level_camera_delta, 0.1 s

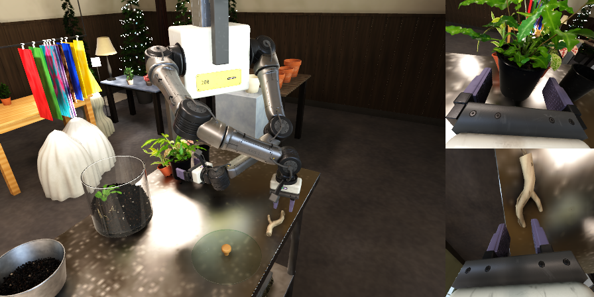R 194 646 806, -1 100 1, -94 -1 35, 41. L -163 655 1075, -77 9 63, 63 -1 78, 94. Base. Camera 711, -1 47 88, 100 2 0

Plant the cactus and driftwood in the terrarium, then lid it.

R500500500 L490502507500500500500 B500500500
